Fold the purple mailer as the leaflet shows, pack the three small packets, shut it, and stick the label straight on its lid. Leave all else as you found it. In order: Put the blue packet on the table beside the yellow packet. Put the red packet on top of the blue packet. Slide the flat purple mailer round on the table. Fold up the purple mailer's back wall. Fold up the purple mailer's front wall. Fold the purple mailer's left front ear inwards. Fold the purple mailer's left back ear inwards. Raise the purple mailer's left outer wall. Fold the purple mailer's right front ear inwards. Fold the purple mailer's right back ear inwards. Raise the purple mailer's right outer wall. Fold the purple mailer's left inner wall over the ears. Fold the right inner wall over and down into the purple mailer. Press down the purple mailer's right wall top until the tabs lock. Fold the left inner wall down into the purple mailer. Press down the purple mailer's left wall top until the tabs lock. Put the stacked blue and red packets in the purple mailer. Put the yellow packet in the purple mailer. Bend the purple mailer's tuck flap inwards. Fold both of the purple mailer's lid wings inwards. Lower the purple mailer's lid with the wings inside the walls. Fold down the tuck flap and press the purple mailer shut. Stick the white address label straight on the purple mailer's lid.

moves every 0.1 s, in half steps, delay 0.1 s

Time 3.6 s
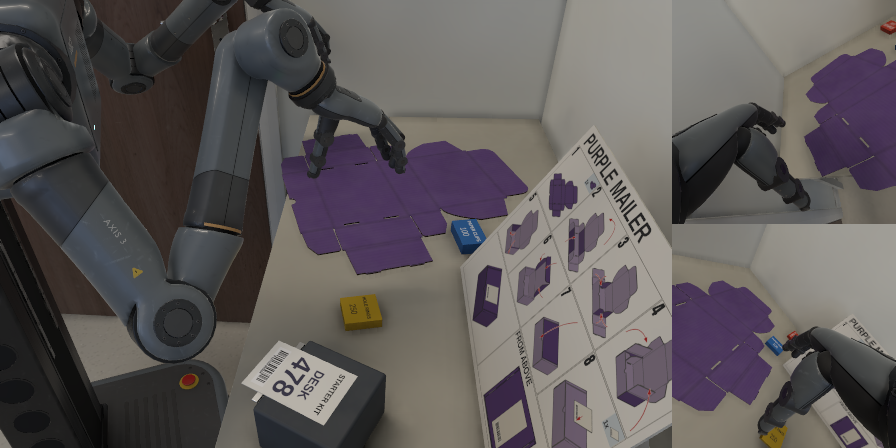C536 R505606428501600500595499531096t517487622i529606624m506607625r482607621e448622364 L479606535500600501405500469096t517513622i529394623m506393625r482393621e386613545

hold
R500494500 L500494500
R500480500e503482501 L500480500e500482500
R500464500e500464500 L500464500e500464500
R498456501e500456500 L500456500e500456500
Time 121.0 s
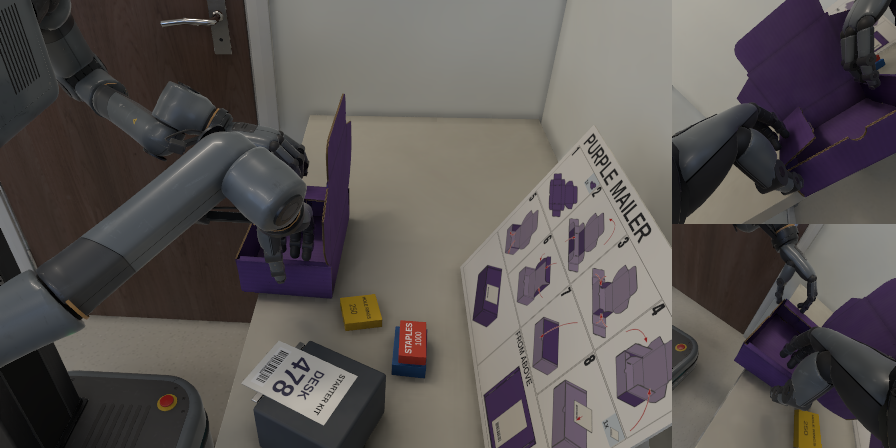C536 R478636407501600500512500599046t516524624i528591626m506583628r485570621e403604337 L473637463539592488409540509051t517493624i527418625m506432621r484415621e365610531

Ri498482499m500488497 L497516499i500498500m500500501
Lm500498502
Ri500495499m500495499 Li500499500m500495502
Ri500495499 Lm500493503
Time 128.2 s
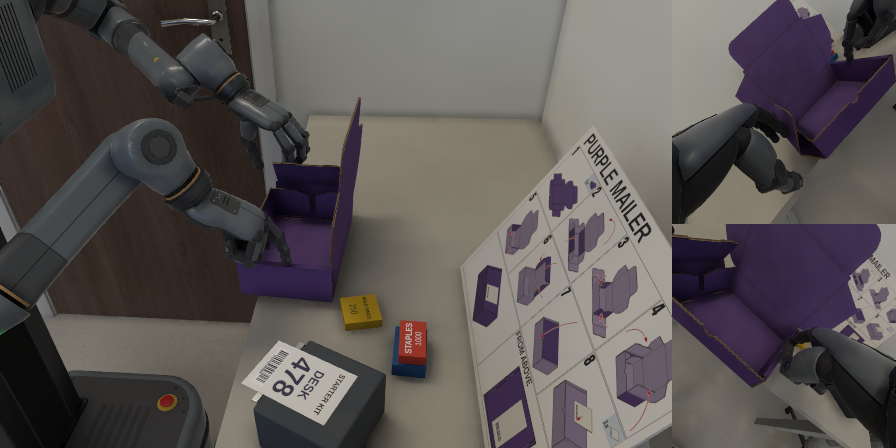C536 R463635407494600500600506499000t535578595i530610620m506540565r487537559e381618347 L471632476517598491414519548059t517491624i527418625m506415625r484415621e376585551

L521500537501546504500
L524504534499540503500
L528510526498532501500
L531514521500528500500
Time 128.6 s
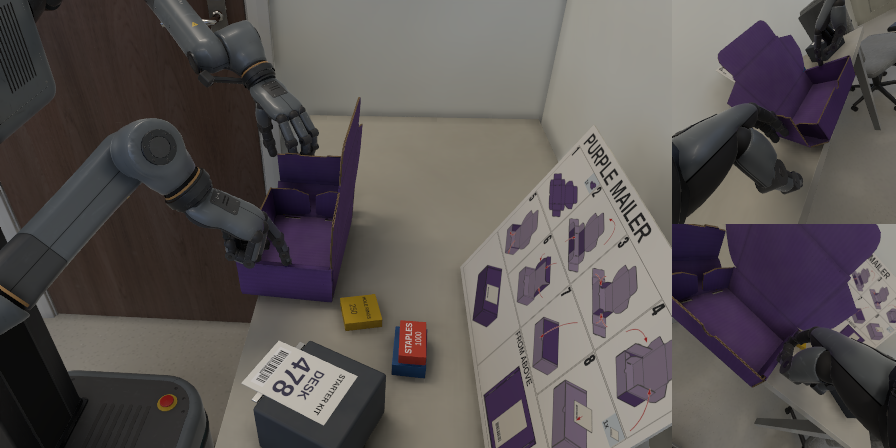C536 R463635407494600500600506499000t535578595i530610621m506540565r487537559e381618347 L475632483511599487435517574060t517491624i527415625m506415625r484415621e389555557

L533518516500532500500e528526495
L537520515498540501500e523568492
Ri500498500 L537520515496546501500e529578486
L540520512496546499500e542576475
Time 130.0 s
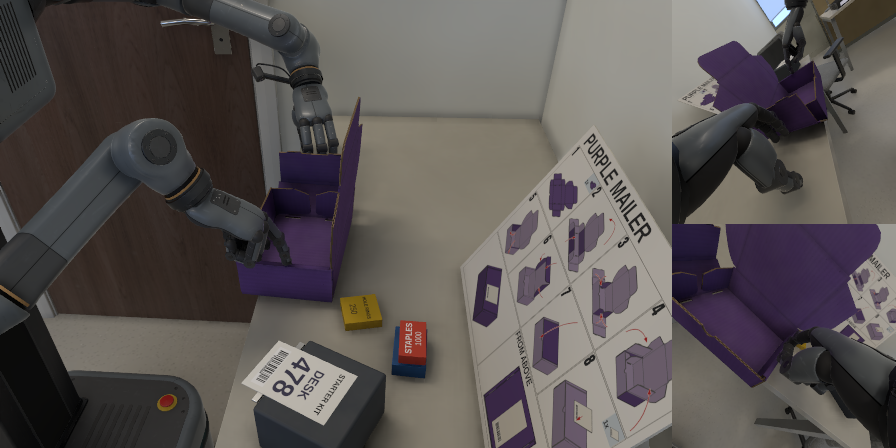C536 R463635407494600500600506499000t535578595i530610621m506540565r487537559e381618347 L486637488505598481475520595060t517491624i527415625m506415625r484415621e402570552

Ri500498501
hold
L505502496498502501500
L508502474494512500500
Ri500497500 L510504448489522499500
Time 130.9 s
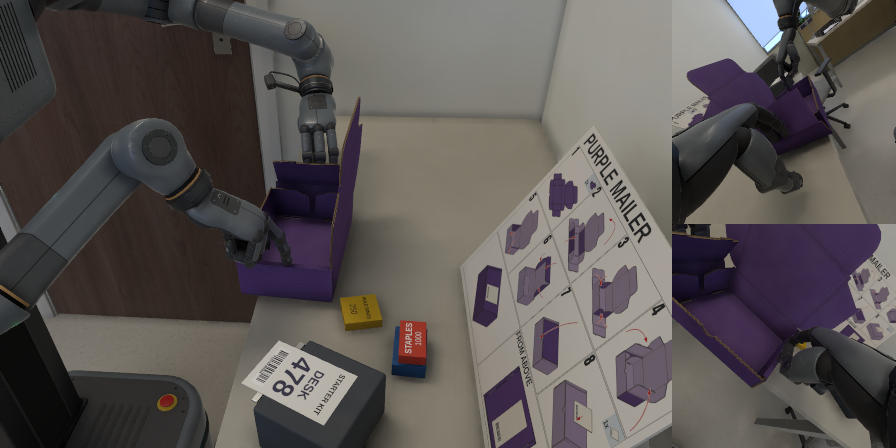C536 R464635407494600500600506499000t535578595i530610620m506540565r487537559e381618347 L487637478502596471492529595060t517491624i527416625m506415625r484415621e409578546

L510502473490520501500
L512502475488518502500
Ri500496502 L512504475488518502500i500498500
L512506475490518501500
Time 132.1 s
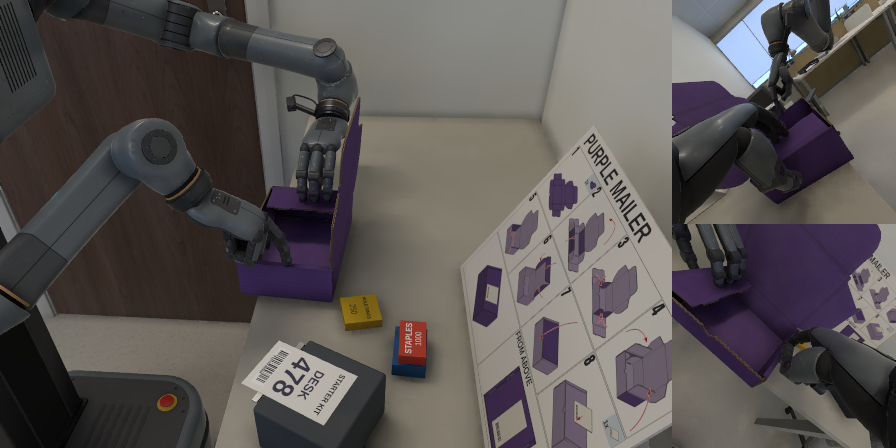C536 R463635407494600500600506499000t535578595i530610620m506540565r487537559e381618347 L487638459492591459515542590054t517488624i527417625m506417624r484418621e420587534

L503506490522500497500t502478495i499514498m500510499r501506500
Ri500496502 L502506489528500495500t501489498i500506499m500505500
L502508487530500494500t500496500i500501500r501507500
L501512485530500496500t500500501i500497501m500499501r500504500
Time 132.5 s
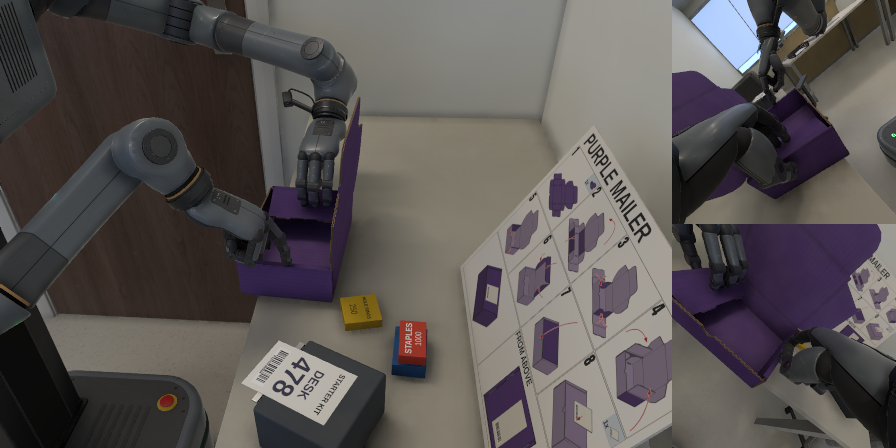C536 R464635407494600500600506498000t535578595i529610621m506540565r487537559e381618347 L487639458495597476516525596031t517476622i526429623m506427623r485424621e422583535

L502520487530500496500t500499500i500499501r500499500
L503530490526502495500t500501500i500498501m500498501r500499500e520488489
L502536495516502499500t500496499i500501500m500500501r500503500
L502536499t501492499i500502500m500501500
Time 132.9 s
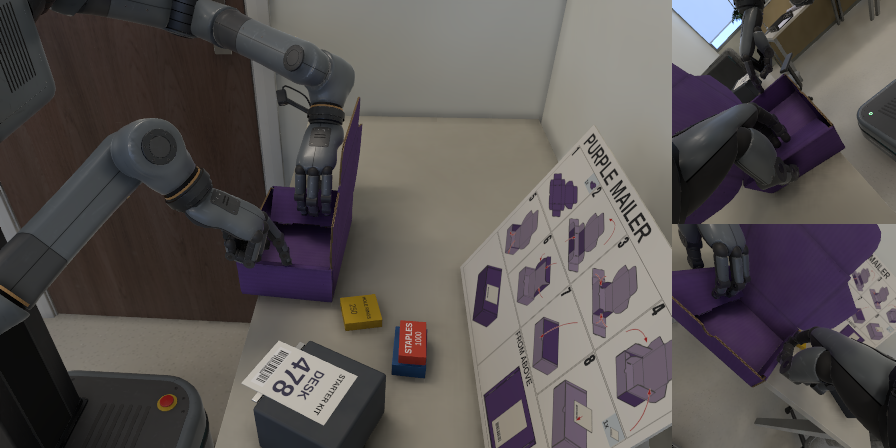C536 R463635407494600500600506499000t535578595i530610621m506540565r487537559e381618347 L487642457500600497517503599037t517480623i526427624m506426624r485426621e426580533

L501528504498498501500
L504516505492498501500t501491499
L504510507489500504500t501491499i500503500m500502500r500502499
L504508507485500505500t501491499i500504500
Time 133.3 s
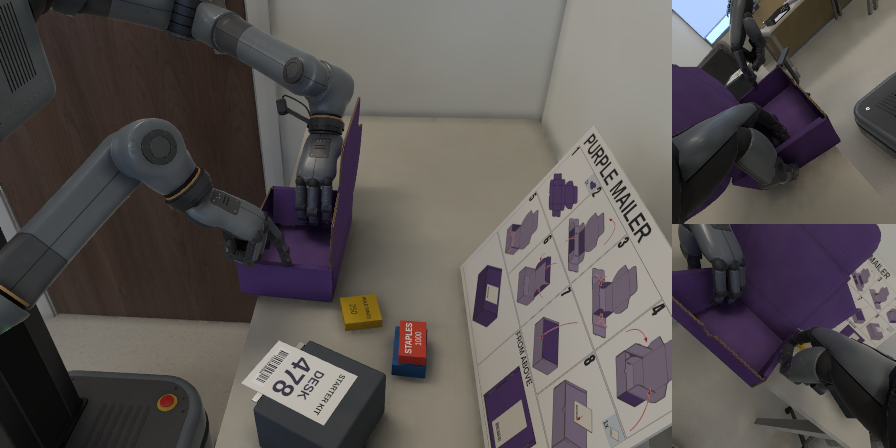C536 R463635407494600500600506499000t535578595i530610621m506540565r487537559e381618347 L487647458500600497516503599034t517478623i526428624m506426624r485430621e425581533

L504506507480500505500t501491499i500505499m500503500r500503499
L505506509478500503500t501490498i499507498m500503499
L505506509478500503500t501490498i499507498m500503499
L504504507480500505500t501490498i499507499m500503500
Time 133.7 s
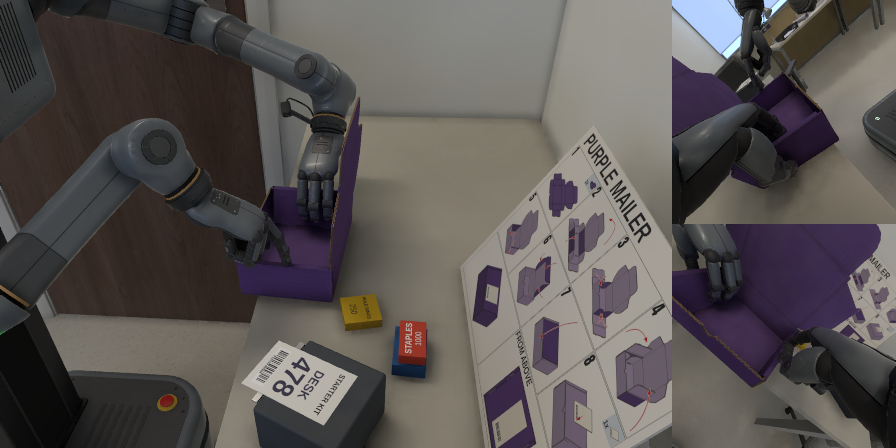C536 R463635407494600500600506499000t535578595i530610621m506540565r487537559e381618347 L487647459497599484517516597027t517473623i526430624m506429624r485431621e423584533

L503504503489500504500t501491498i499507499r500503500
Lt501490498i499507499m500503500
Ri500496501 L504504499498500501500t501489497i499508498m500503499r500503499
Lt501487497i499509498m500504499r500504499
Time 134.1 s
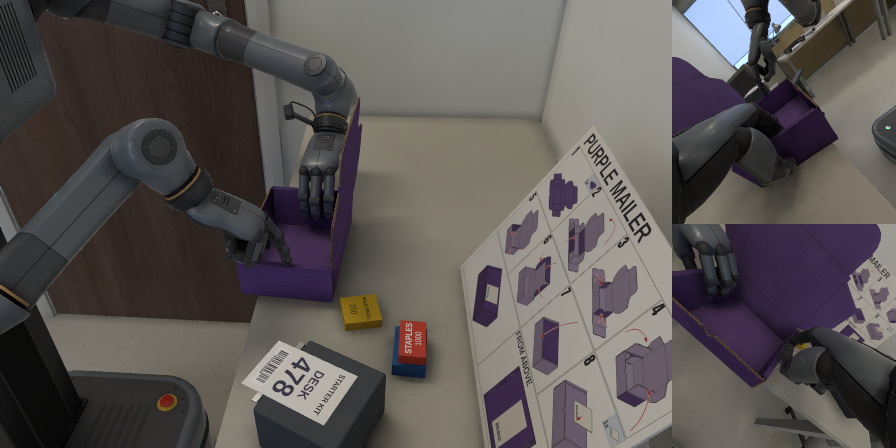C536 R464635407494600500600506499000t535578595i530610621m506540565r487537559e381618347 L488647460496597475516525595021t517470622i525433624m506432624r486433621e422586533

Lt501486496i499510497
Lt502485496m500504499
Lt502483495i499511497
Lt502482495m500504499
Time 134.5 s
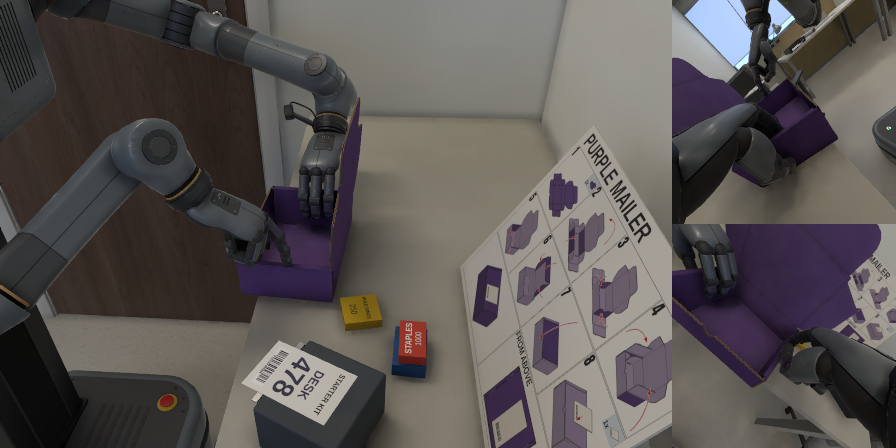C536 R464635407494600500600506499000t535578595i530610620m506540565r487537559e381618347 L488647460496597475516526595019t517469622i525434624m506434624r486434621e422586533

Lt502482494i499511497r500503499
Lt502481494
L503504497t502480493i499512496r500504499
Lt502479493m500505499
Lt503478492i499513496m500505498
hold
Ri500495502 Lt503476491i499514495
L503502497491500503500
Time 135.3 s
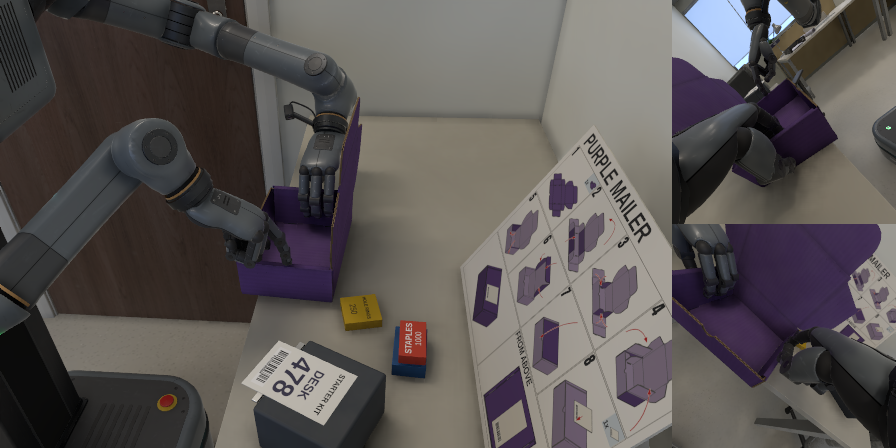C536 R464635407494600500600506498000t535578595i530610620m506540565r487537559e381618347 L488647460496597475516526595017t517469622i525435624m506434624r486435620e422586533

L504500499482500504500t503474490i499515495m500506498r500504499
L504498499486500503500
L503498497t504473489i499516495r500505499
hold
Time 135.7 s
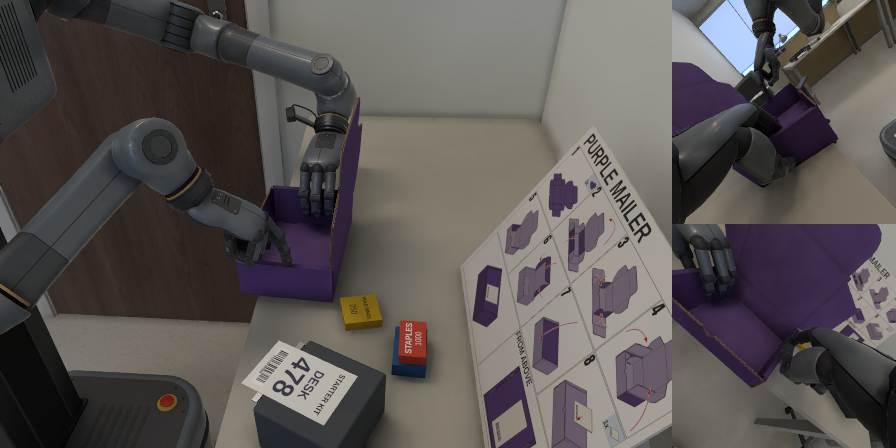C536 R464635407494600500600506498000t535578595i530610621m506540565r487537559e381618347 L488647460494594468516533593016t517468622i525435624m506434624r486434621e421587533

hold
hold
hold
hold
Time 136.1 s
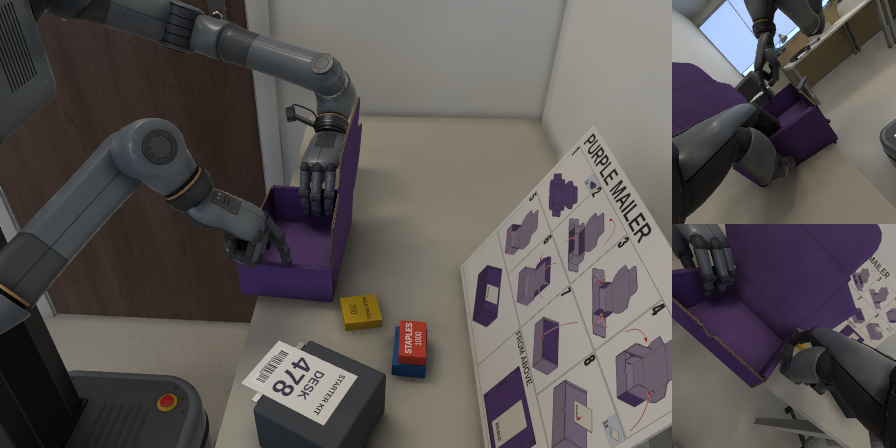C536 R464635407494600500600506498000t535578595i530610621m506540565r487537559e381618347 L488647461494594468516533593015t517467622i525437624m506436623r486436621e421587533

hold
hold
L503498497490500501500
L503496497484500501500
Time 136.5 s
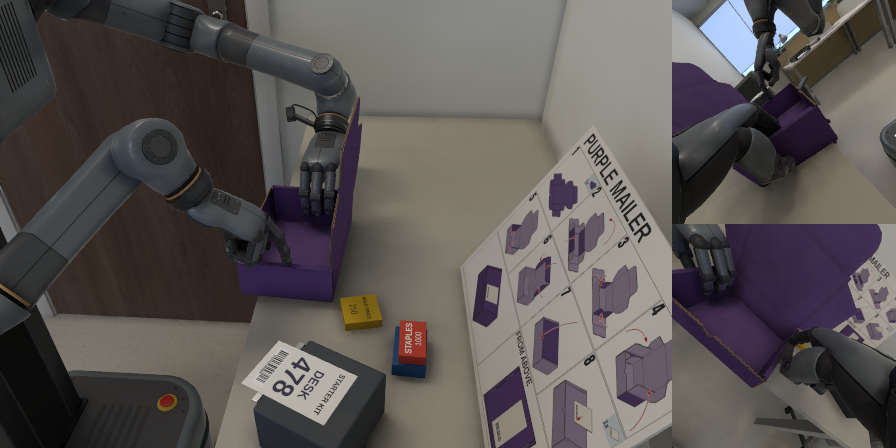C536 R464635407494600500600506498000t535578595i530610621m506540565r487537559e381618347 L488647461494594467516534593014t517467622i525437624m506436623r486436621e421587533

L503496497488500502500
Lr500505499
Lt504476490
Li499513494
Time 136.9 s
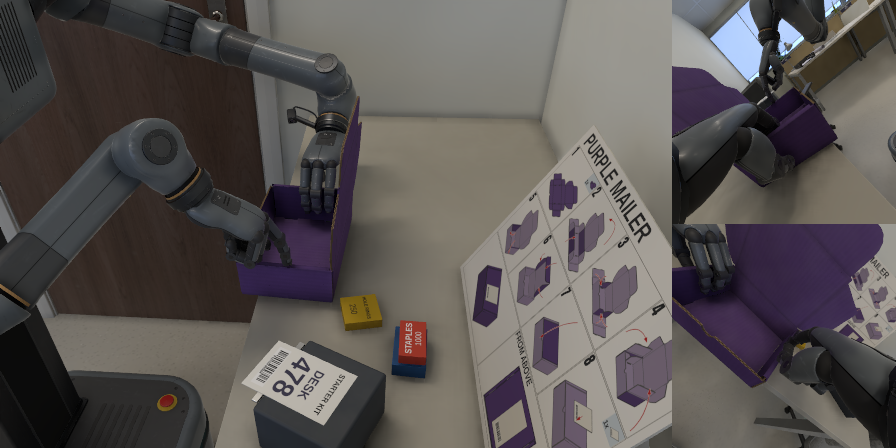C536 R464635407494600500600506498000t535578595i529610621m506540565r487537559e381618347 L488646461493592461516540591012t517466622i525438624m506437623r486437621e420589532

Lr500505499
hold
Li499512495r500505499
Ri500496502 Lr500504499
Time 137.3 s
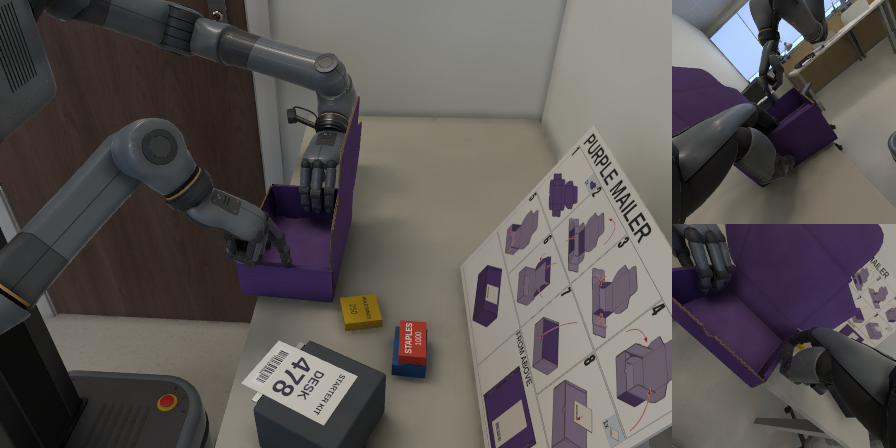C536 R464635407494600500600506498000t535578595i529610621m506540565r487537559e381618347 L488646461493592461516540591011t517465622i525439623m506438623r486438621e420589532

Lr500503499
hold
Ri500497501 L504500492t503482493i500509497m500502499r500502499
L503504490510500499500t501494498i500503499m500501500r500501500
L502506489525500498500t500501500i500499500m500499500r500499500
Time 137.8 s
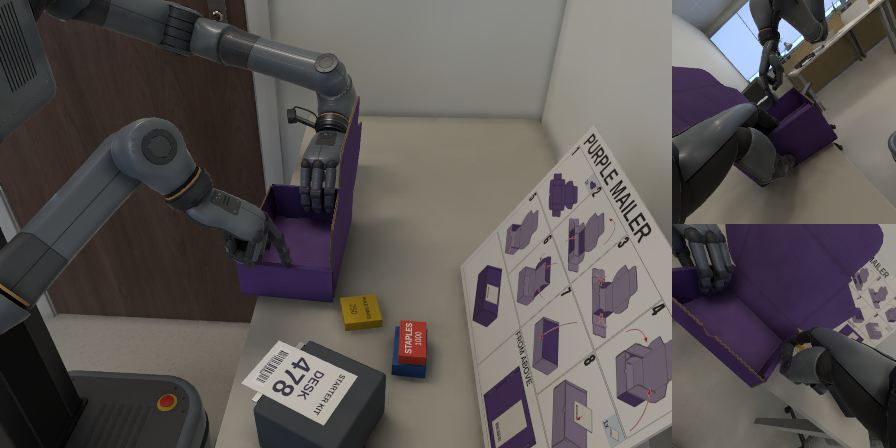C536 R464635407494600500600506498000t535578595i529610621m506540565r487537559e381618347 L488646461494592462516538591011t517466622i525439623m506438623r486438621e420589532

L502508487530500496500t500501500i500498500m500498500e515472507
L502510487532500495500t500501500i500497500m500497500r500497500
L501514489534500495500t500500499i500497500m500497500r500497500
L501516491532500495500t500503502i500498502m500500502r500502500
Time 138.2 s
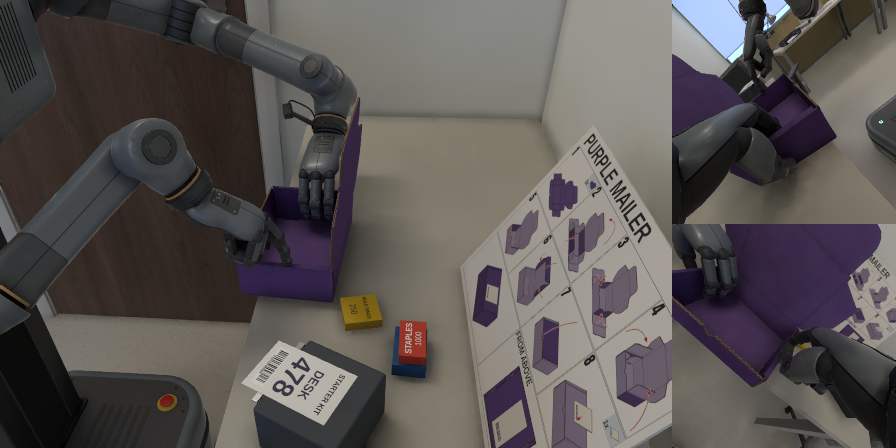C536 R463636407494600500600506498000t535578595i530611620m506540565r487537559e381618347 L488648460497599485516516597017t516470622i525437623m506436623r486436621e423584533

L503510497516500497500
Ri500495501 L504504501498500501500t500502501i500501501m500502501
L504502505488500502500t501498500i500501500m500499500
L504502505484500503500t501490498i500505499m500502500
